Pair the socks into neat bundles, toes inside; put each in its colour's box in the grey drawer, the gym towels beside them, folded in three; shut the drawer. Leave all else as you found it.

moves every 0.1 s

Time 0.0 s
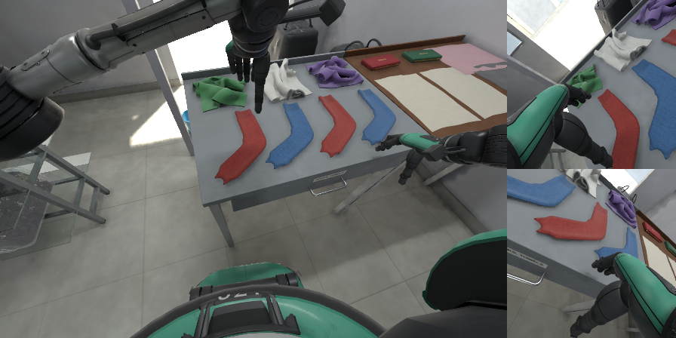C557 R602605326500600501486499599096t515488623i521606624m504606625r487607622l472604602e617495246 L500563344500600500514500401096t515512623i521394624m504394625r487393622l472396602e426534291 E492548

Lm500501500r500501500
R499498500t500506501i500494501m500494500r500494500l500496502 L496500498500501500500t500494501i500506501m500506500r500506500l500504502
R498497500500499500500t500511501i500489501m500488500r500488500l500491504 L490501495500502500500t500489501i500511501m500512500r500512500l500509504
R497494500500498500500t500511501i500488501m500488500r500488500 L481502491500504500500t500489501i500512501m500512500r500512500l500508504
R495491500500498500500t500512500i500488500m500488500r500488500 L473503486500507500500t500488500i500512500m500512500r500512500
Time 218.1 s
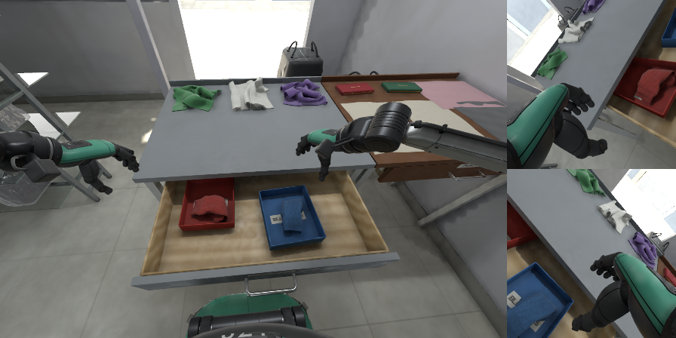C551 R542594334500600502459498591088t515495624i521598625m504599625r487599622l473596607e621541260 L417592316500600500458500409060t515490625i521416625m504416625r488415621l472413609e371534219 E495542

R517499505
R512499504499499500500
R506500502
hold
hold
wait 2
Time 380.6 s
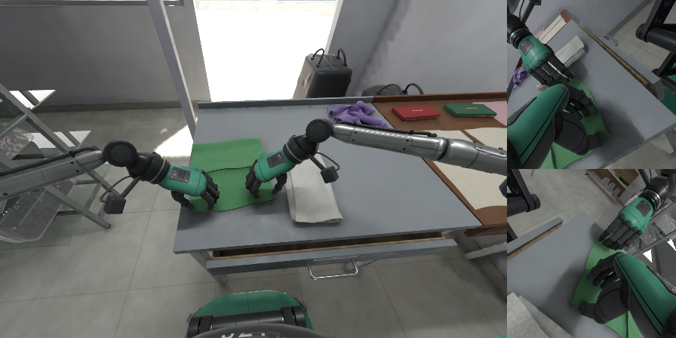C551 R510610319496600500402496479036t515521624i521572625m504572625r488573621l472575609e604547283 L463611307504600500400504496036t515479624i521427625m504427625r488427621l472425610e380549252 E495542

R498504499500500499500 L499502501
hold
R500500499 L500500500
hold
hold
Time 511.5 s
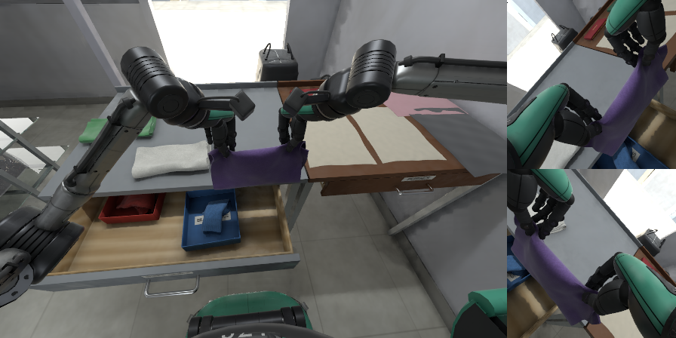C551 R521574331496600497455501589003t516537624i518554626m505554624r487549621l472551609e611521275 L484575326505600498471499404001t517465625i524449626m504448626r487453622l472451609e412576272 E495542

B499531500
B499538500
B499545500
B499551499
B498555499
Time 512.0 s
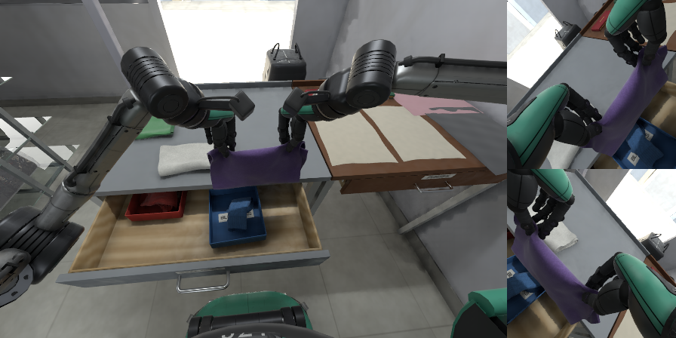C551 R521574331496600497455501589003t516537624i518554626m505554624r487549621l472551609e611521275 L484575326505600498471500404001t517465625i524449626m504448626r487453622l472451609e412576272 E495542

B498559500
B498562500
B498564500
B498564500
B498563499
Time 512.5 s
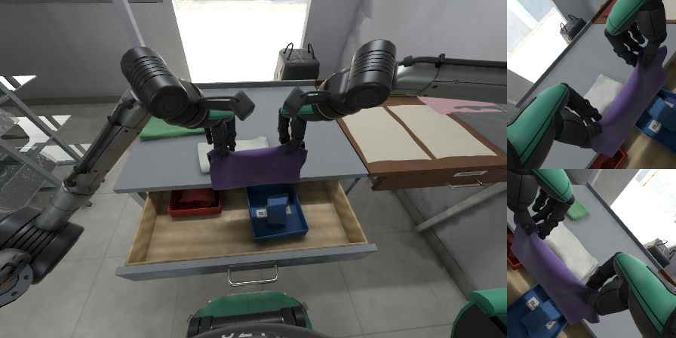C551 R521574331496600497455501589003t516537624i518554626m505554624r487549621l472551609e612521275 L484575326505600498471500404001t517465625i524449626m504448626r487453622l472451609e413576272 E495542

B498561499
B498559500
B498555500
B498550500
B499543500
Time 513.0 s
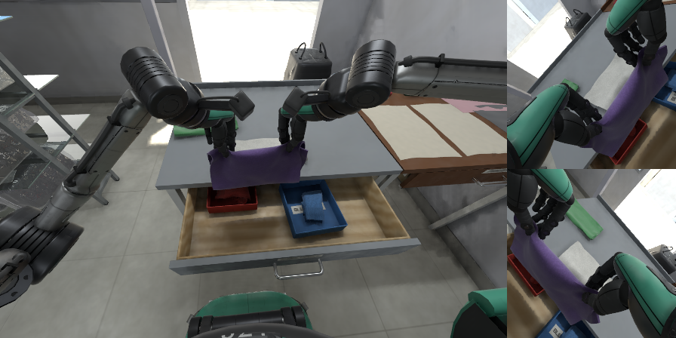C551 R521574331496600497455501589003t516537624i518554626m505554624r487549621l472551609e613521275 L484575326505600498471500404001t517465625i524449626m504448626r487453622l472451609e413576272 E495542

B499537500
B499530500
B499522500
B500513500
hold
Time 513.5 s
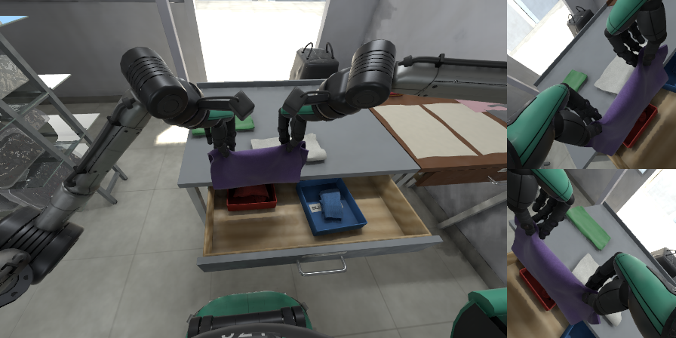C551 R521574331496600497455501589003t516537624i518554626m505554624r487549621l472551609e613521276 L484575326506600498471500404001t517465625i524449626m504448626r487453622l472451609e413576272 E495542

hold
hold
hold
hold
R500502497 L500502497
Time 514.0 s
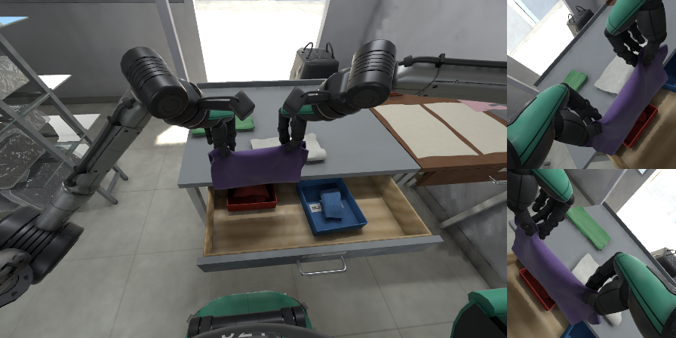C551 R521574331496600497455501589003t516537624i518554626m505554624r487549621l472551609e612521275 L484575326505600498471500404001t517465625i524449626m504448626r487453622l472451609e413576272 E495542

R502505495 L502506495
R504509492 L504510492
R505513490 L504513491
R504517489 L503516490500499500500
R503520489 L502520489
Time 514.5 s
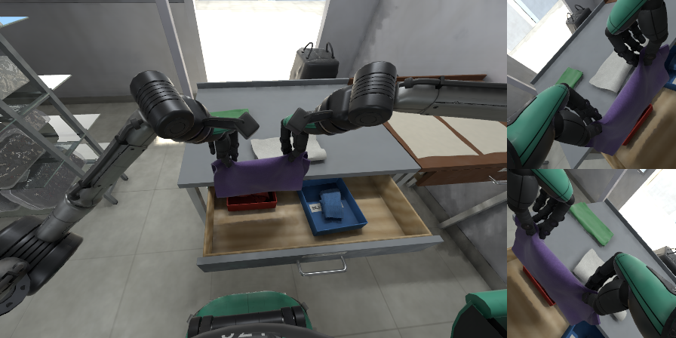C551 R523580327496600497455501589003t516537624i518554626m505554624r487549621l472551609e614524273 L485581322505600498471500404001t517465625i524449626m504448626r487453622l472451609e412579268 E495542

R502521490 L502522490
R502522491 L502523491
R502523492 L501523492
R501523494 L501523494
R501524496 L500524497
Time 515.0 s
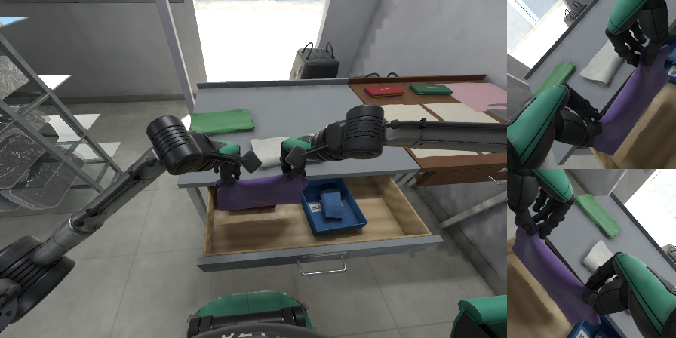C551 R523592322496600497455501589003t516537624i518554626m505554624r487549621l472551609e615529272 L486594317505600498471500404001t517465625i524449626m504448626r487453622l472451609e409584261 E495542

R500524498e499506503 L500524499
R500524499e498505504 L500524499
R500524499e497505505 L500524499
R500524499 L500524499
R500523498 L500524498
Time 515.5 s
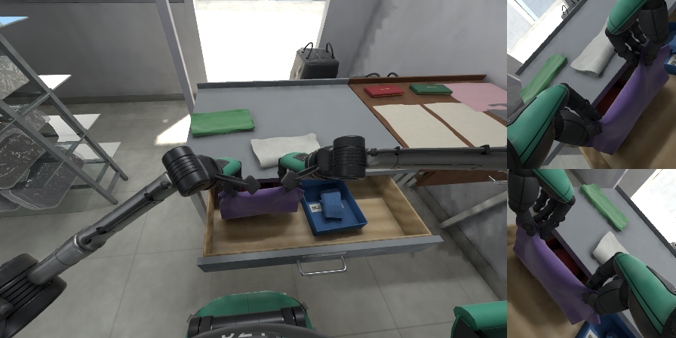C551 R523606322496600497455501589003t516537624i518554626m505554624r487549621l472551609e614532274 L487607317505600498471499404001t517465625i524449626m504448626r487453622l472451609e407586255 E495542

R501521494 L500522494
R502519489499500500500 L501520488499500500500
R502518485498500500500 L501518485498500500500
R502518483497500500500 L501517484497500499500
R502517483496500500500 L502517483496500499500
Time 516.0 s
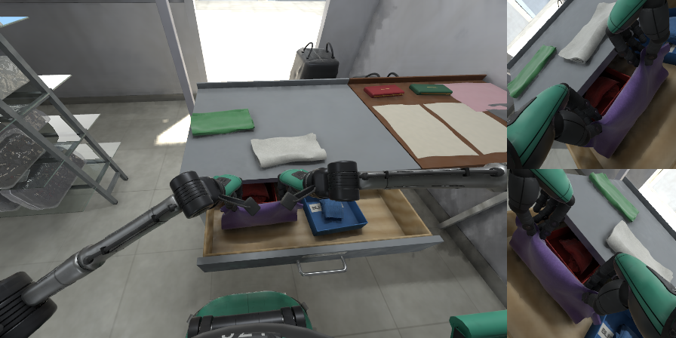C551 R524617316496600494455503589003t516537624i518554626m505554624r487549621l472551609e614537274 L487618311506600495471497404001t517465625i524449626m504448626r487453622l472451609e405589248 E495542

R501516483495500499500 L501517483495500500500
R501516482495500499500 L501516483495500500500
R502516482495500499500 L501516483494500500500m500510496
R502516483493500499500e499502502 L502516484493500499500
R502516484491500499500e496500505 L502517484491500499500t502469487
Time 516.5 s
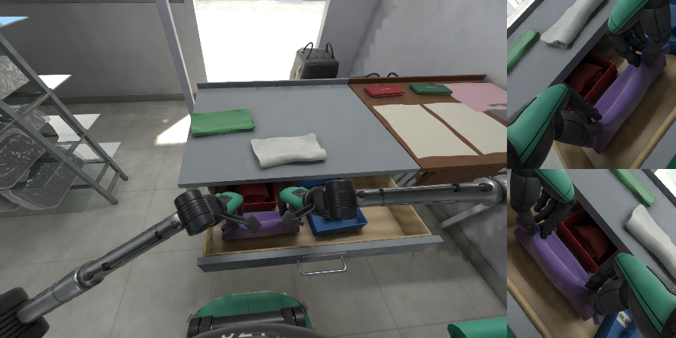C551 R525626306498599484455513588003t516537624i518554626m505554624r487549621l472551609e614540274 L488627302507599485471488405001t516465625i524449626m503449626r487453622l472451609e405591243 E495542

R501515487491500500500 L501515486491500499500t502468486
R501513489492500500500 L501513488492500500500i495516493
R501509491494500499500 L500509491494500500500m502510495
R501505494496500499500 L500506494i495517492
R501502497 L500502498498500500500t503468486i497518492e497499502
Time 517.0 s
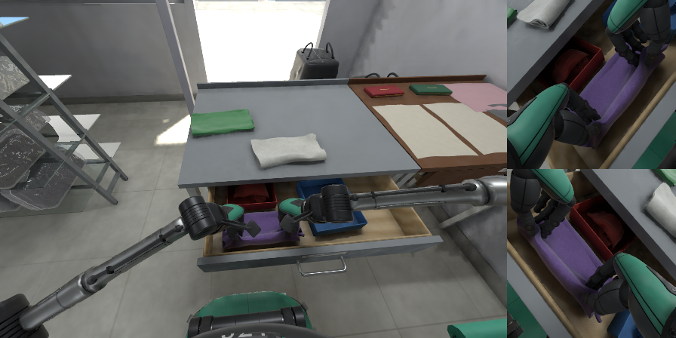C551 R526632300498596472455524586003t516537624i518554626m505554624r487549621l472551609e612541276 L489633295507596473471476407001t516464625i522448626m505449626r487453622l472451609e406592241 E495542

hold
R500500500
L500500499
hold
R500500499 L500501498
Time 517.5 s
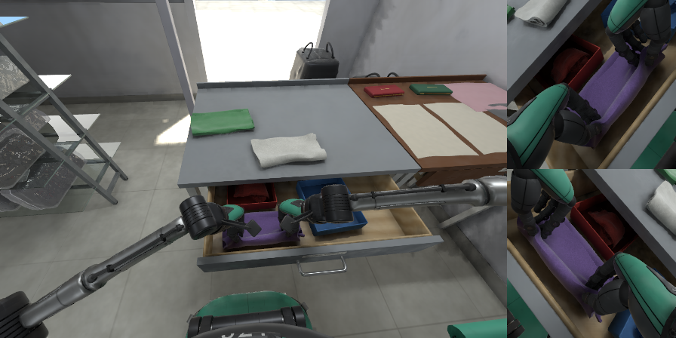C551 R526632300498596472455525586003t516537624i518554626m505554624r487549621l472551609e612541276 L489633295507596472471475407001t516464625i523448626m505449626r487453622l472451609e405591242 E495542

R500502498499500500500 L500502498
R501503496498500500500 L500503497499500500500
R501504495498500500500 L500504496498500500500
R501506495498500500500 L500506494497500499500
R501507494497500499500 L500507494497500499500
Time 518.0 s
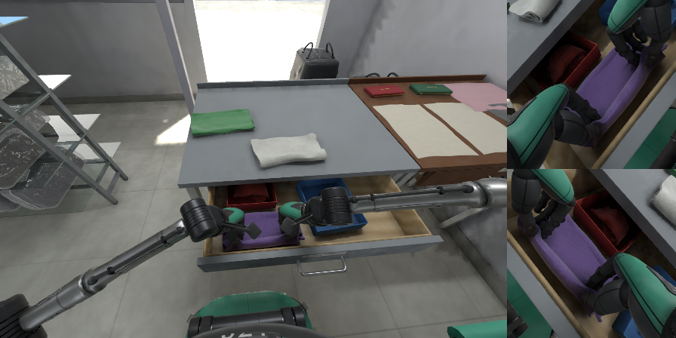C551 R526634298498595469455527585003t516537624i518554626m505554624r487549621l472551609e612542276 L489635293508595470471473408001t516464625i523448626m505449626r487453622l472451609e405592241 E495542

R501507494497500499500 L500507494497500500500
R500507495497500500500 L500507495497500500500
R500507496497500500500 L500507496497500500500
R501506496 L500506497
R501505497499500500500 L500505497499501500500
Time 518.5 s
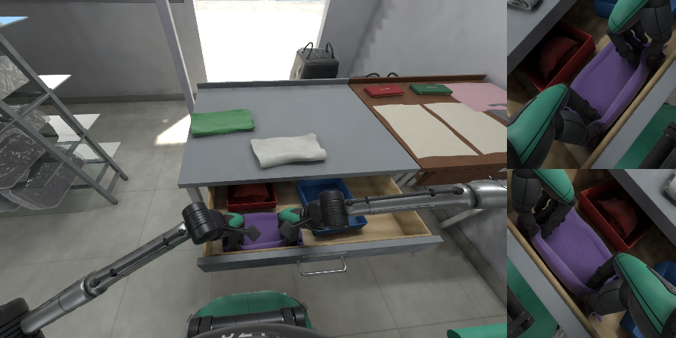C551 R526638295499593465455531584003t516537624i518554626m505554624r487549621l472551609e611543277 L489639291508593465471469409001t516464625i522448626m505449626r487453622l472451609e406592240 E495542

R500503498499500500500 L500503498499500500500
L500502499499500500500
R500500500
hold
hold
R501499500t503526489i501486494m500496498r500501501l500501500 L500498499t502471488i497516493m499508496r500498500l500499500
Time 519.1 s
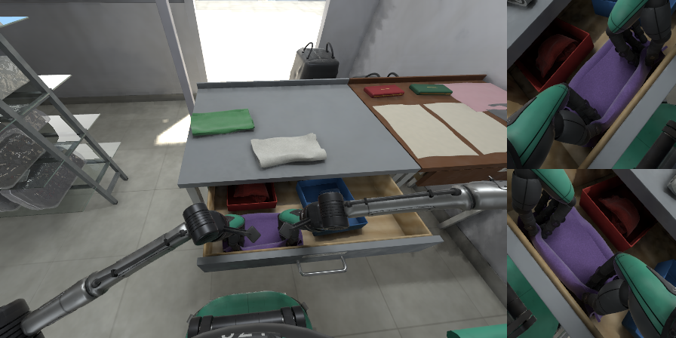C551 R526639295499593464455532583003t516537624i518554626m505554624r487549621l472551609e611544277 L489640290508593464471468410001t516464625i522448626m505449626r487453621l472451609e406592240 E495542

R501497501t501513495i502495497m500502500r500507501l500506500 L500497499t500485494i498505497m499500498r500492501l498493501
R501496501t500498499i502506499m499508501r501508500l500514501 L499497500t499500498i499492499m499490499r499483502l499485501
R501496500t499493500i502509500m500510501r500513500l500512500 L499496500t499506499i499485500m500487499r500487500l500484500
Rt498491500i501509500m500508501r500509500l500506499 L500496500t499508500i499489499m500488500
R500497500r500508500l500505499 L500497500t499508500i499492499m500492500r501493499l501495499
